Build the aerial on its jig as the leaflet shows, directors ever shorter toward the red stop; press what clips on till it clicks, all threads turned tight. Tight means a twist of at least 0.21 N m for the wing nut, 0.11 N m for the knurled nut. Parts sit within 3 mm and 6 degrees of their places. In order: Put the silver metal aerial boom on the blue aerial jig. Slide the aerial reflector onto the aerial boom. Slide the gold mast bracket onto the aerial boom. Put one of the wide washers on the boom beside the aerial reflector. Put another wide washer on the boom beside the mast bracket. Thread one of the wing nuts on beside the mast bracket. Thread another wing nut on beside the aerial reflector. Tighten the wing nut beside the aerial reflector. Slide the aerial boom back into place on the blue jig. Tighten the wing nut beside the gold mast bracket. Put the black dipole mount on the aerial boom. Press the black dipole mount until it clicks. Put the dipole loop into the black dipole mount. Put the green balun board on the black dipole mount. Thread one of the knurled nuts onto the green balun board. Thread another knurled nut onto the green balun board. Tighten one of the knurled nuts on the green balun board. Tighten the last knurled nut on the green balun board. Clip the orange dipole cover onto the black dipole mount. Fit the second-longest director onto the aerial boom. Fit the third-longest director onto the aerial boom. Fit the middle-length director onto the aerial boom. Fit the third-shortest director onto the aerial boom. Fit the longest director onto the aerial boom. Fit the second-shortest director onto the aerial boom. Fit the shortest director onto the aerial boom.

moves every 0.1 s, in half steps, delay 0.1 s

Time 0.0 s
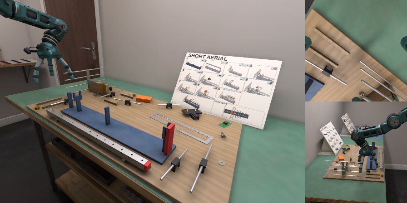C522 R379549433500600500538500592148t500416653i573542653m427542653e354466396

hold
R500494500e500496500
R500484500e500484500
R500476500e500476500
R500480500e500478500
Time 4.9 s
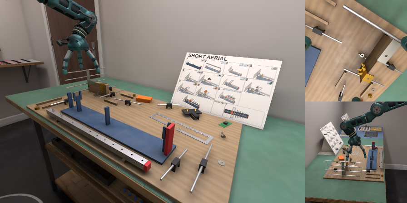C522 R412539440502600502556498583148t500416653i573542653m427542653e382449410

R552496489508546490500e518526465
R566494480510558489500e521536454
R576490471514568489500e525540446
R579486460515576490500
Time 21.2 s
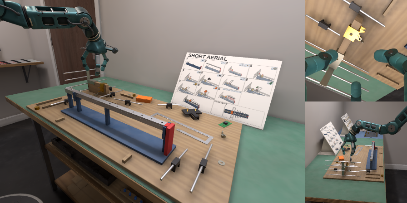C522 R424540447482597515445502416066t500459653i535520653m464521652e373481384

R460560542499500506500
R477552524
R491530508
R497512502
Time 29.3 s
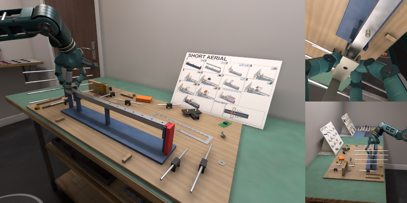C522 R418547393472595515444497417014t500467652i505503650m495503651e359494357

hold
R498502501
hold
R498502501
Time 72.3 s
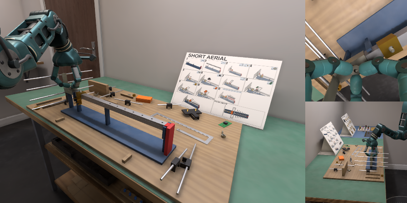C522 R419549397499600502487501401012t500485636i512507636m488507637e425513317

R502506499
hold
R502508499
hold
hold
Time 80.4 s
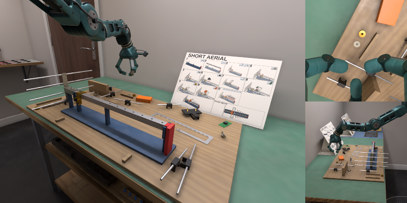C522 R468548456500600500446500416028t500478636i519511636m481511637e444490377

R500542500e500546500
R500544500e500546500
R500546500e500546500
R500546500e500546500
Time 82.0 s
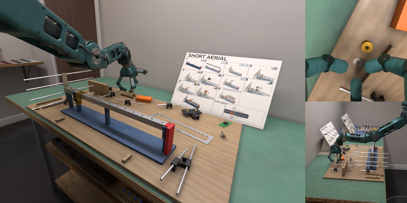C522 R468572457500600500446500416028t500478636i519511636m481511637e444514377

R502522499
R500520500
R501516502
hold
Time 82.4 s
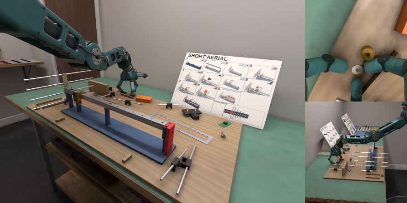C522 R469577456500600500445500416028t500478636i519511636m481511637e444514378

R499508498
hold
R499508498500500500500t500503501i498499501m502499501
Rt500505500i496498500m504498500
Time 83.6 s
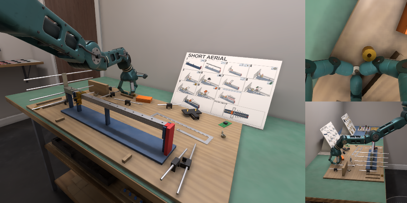C522 R469577457500600501446501416012t500486637i513507637m487507637e444514377

Rt500502497i496498496m504498496
hold
Ri496498497m504498497
Rt500502499i496498498
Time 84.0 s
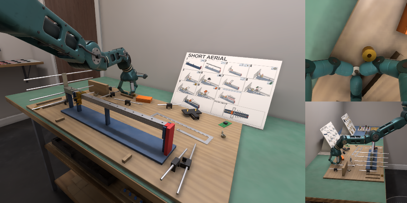C522 R469577456500600501446501416013t500486636i513507635m487507635e444514377

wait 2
R501504497
R501496497e501494497
R501482497e499480498
R500466500e500464500
R500452500e500460500
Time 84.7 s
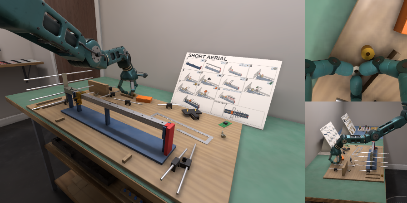C522 R469575456500600500446500416013t500486636i513507636m487507636e444513377

R500446500e500460500
R500452500e499460498
R500458500e500458500
R500460500e500458500
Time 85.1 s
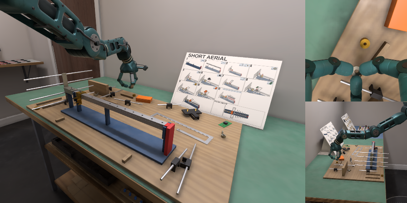C522 R469563456500600500446500416013t500486636i513507636m487507636e444502377

R500456500e500460500
R499458498e500460500
R500458500e500458500
R500460500e500458500
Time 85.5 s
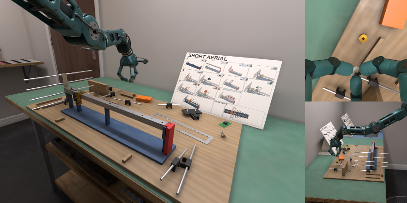C522 R469554456500600500446500416013t500486636i513507636m487507636e444494377

R500460500e500458500
R500458500e500458500
R500460500e500458500
R500460500e500458500
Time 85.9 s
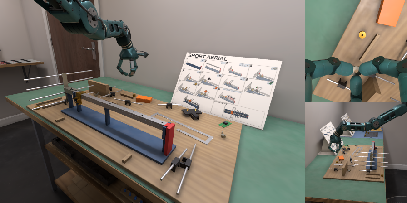C522 R469546456500600500446500416013t500486636i513507636m487507636e444485377

R500460500e500458500
R500460500e500460500
R502462499e500460500
R502462499e500460500
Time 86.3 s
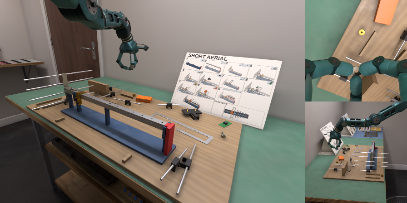C522 R469539456500600500446500416013t500486636i513507636m487507636e444478377

R500468500e500458500
R500480500e500466500
R500492500e499482498
R500498500
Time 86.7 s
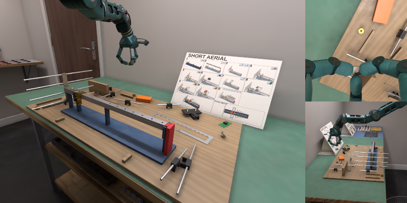C522 R469533456500600500446500416013t500486636i513507636m487507636e444470377

hold
hold
hold
R481502477
R461506453
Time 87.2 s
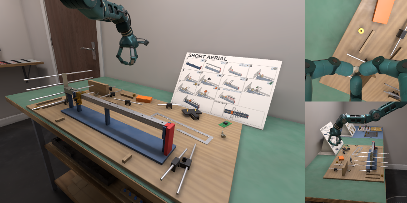C522 R469533456500600500446500416013t500486636i513507636m487507636e443473376

R443514427
R434512414
R429516401
R428516396500502500500
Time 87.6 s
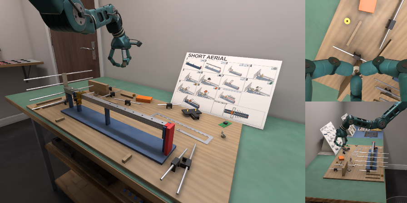C522 R459535443501600501446501416013t500486636i513507636m487507636e438489364

R429518391
R434520386
R437520384
R443518382
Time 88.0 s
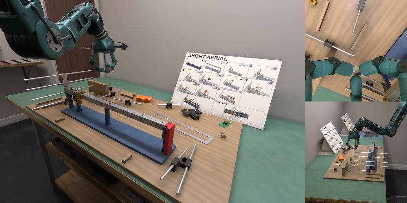C522 R445538421501600502445502417013t500486636i513507636m487507636e430505344

R447518385
R454518389
R466526411
R478536438
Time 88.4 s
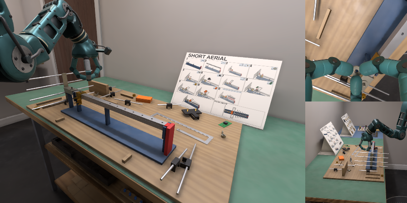C522 R433543395501600502445502417013t500486636i513507636m487507636e426513317

R489532467
R495518489
hold
hold
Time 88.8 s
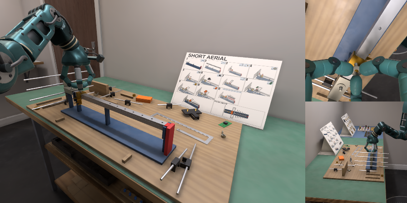C522 R431548388501600501445501417013t500486636i513507636m487507636e426514312

hold
R500504500
R500510500497502499500
R502510499
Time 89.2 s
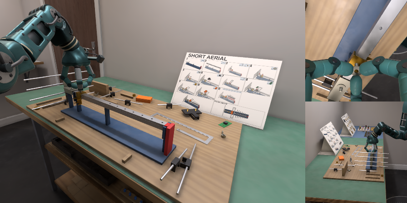C522 R431548389501600501445501417013t500486636i513507636m487507636e426514312

hold
R501502502
hold
hold
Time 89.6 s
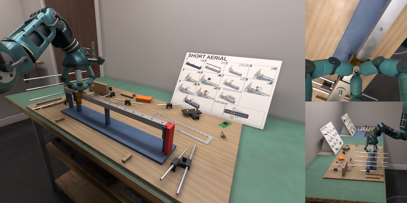C522 R432550389501600500444500417013t500486636i513507636m487507636e426514312

R498502501
hold
R497502499
R499502498
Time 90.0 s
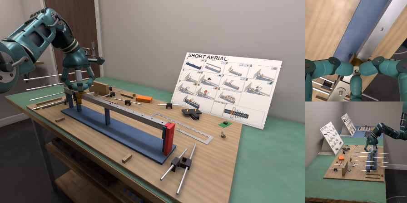C522 R431550389501600500444500417012t500486636i512507636m488507635e426514312

R501502497
R502502499
hold
R503502501
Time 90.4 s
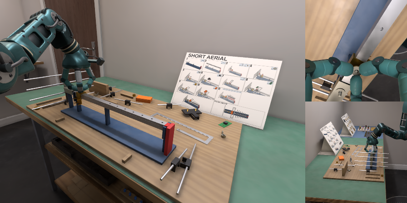C522 R431550389501600500444500417012t500486636i512507636m488507635e426514312

R501504502
hold
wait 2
Rt500501499i498499499m502499499
Rt500499500i499500500m501500500
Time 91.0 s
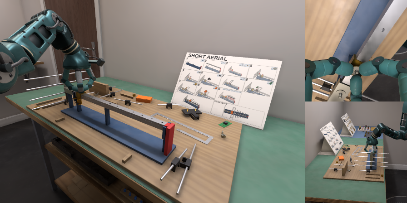C522 R431551389501600500444500417012t500486636i512507636m488507635e426514312

Ri501501500m499501500
Rt500498500i502501500m498501500
Rt500497500i503502500m497502500
Rt500496500i503502500
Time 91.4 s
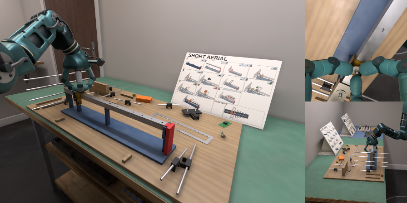C522 R431551389501600500444500417015t500485636i513508636m486508635e426514312

Rm498501501
Rt500498501
Ri501501501m499501501
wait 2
R500490500
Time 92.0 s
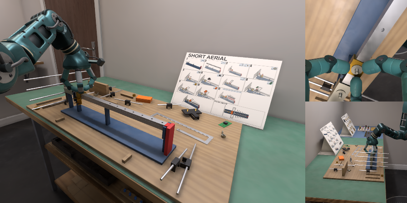C522 R431551389501600500444500417022t500481637i516510636m484509637e426514312

R500480500t500498500i502501500m498501500
R499472503t500492500i507504500m493504500
R499468506501502502500t500487500i511507500m488507500
R498464508501506502500t500486506i514508508m485508508
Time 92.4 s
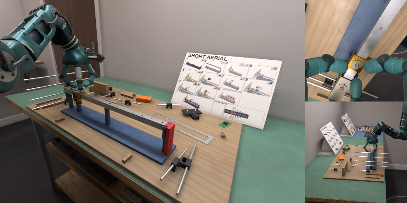C522 R431546389500600500444500417036t500473637i522513637m478513637e426514314

R499460510503510501500t500484515i515508515m485508515
R499462513503510501500t500483514i513508513m487508513
R498466515503510501500t500482508i515509508m485509508
R498472515501510502500t500486502i516509503m485509503
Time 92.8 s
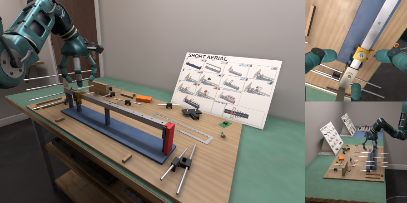C522 R431538392500600502438502422079t500451653i541524652m459524652e425513319

R500474514501510502500t500485500i517510501m484509501
R499476513501510502500t500482500i516509500m484509500
R499476513503510501500t500481500i515509499m484509499
R498476515503512501500t500484500i515509499m484509499
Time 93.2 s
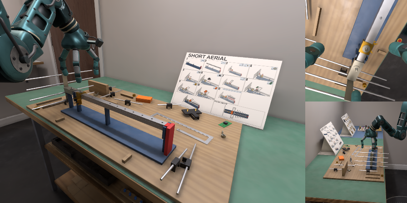C522 R431533395499600504432502426126t500429653i562536653m439535653e425512325

R497478518503512501500t500488499i512507499m488507499
R498482523504516502500t500492500
R496486528504520502500i502501500m498501500
R496490535505524504500
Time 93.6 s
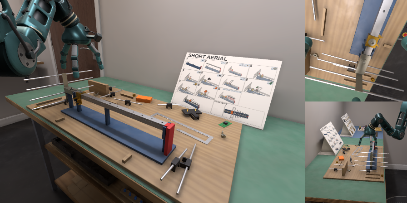C522 R430529399498600506426503433148t500416653i573542652m427542652e424511329

R494494539505528504500
R495496541506530506500
R493496542506530506500
R493496542506530506500
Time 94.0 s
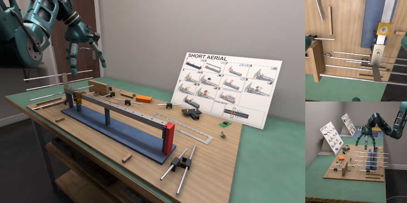C522 R429528407496599510414502450148t500416653i573542652m427542652e423508337

R493496542506530506500
R491496543505530508500
R491496543505532508500
R493496542505532508500
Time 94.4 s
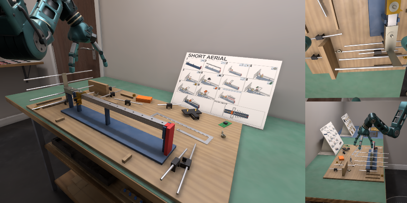C522 R427527417494599515404498473148t500416653i573542652m427542652e421503347

R492496540505530508500
R491496539505528508500
R490496537503526508500
R490496537503526508500
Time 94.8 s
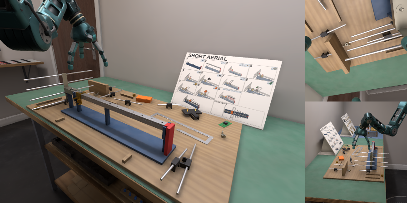C522 R425526424492598520401493491148t500416653i573542652m427542652e420499352

R490496537504526510500
R490496537504526510500
R491496539504528510500
R490496541505530511500
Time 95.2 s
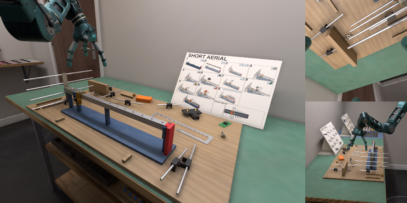C522 R423526432490597523401487510148t500416653i573542652m427542652e419494359

R489496542503530512500
R488496541503528512500
R488496541503528512500
R488496541504528514500
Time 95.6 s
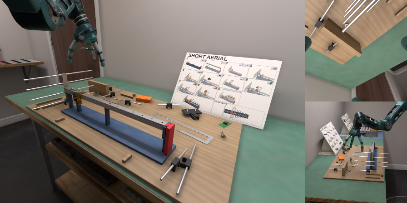C522 R420525442487595528408477533148t500416653i573542652m427542652e419484369

R487494543504528514500
R488496541501528513500
R488496538501528513500
R490496532500524512500
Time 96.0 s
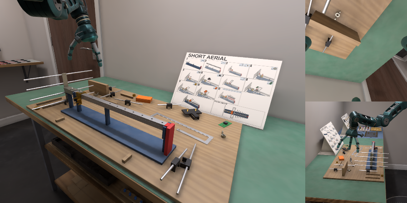C522 R417524451484593533419468550148t500416653i573542652m427542652e419475376

R491496527501518509500
R492496521501514509500
R493498516501512506500
R496498509500508504500
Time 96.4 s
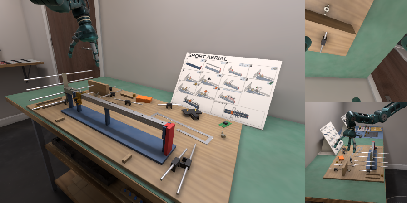C522 R415524455482592535427464558148t500416653i573542652m427542652e419468380

hold
hold
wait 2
R500506500e500508500
R500518500e500520500
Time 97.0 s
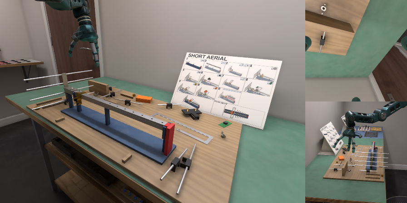C522 R415524456482592535429463560148t500416653i573542652m427542652e419466381

R500532500e500534500
R500544500e500542500
R500554500e500546500
R500556500e500546500
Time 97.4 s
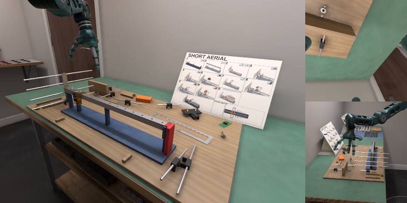C522 R415531456482592535429463560148t500416653i573542652m427542652e419474381

R500552500e500546500
R500546500e500546500
R500542500e500546500
R500544500e500546500
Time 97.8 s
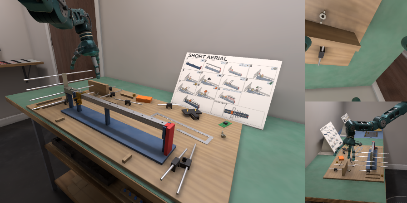C522 R415541456482592535429463560148t500416653i573542652m427542652e419482381

R501544502e500546500
R500548500e500546500
R500546500e500546500
R500546500e500546500
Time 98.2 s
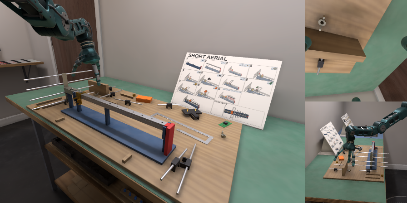C522 R415550456482592535429463560148t500416653i573542652m427542652e419491381

R500542500e500546500
R500536500e500546500
R500526500e500538500
hold
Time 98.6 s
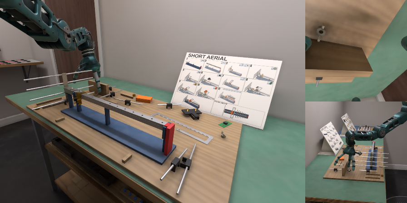C522 R415560456482592535429463560148t500416653i573542652m427542652e419503381

hold
hold
hold
hold
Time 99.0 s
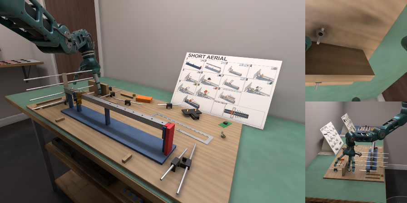C522 R415561456482592535429463560148t500416653i573542652m427542652e419503381

R498512501
R497520502500498500500
R497522502
R497516499
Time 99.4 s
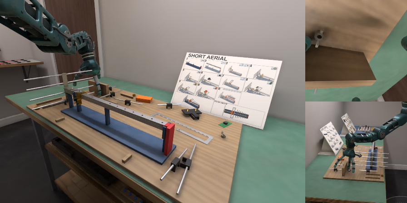C522 R414563456481592535429463559148t500416653i573542652m427542652e419503381

R493510500
R484504501
R478504502
R479504504t500501500
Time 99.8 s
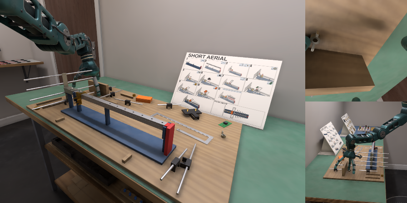C522 R412565456482592535428463559148t500414652i573542652m427542652e418502381

R479502504t500502500
R476502503t500504500
R479502504
R482502504t500503501
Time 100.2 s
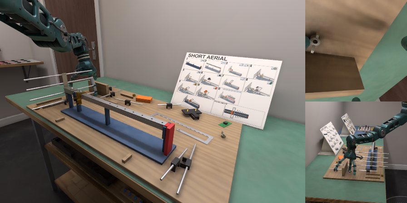C522 R408565457482592535428464559148t500415651i573542652m427542652e416499382

R488500503
hold
R498502501t500502501
hold
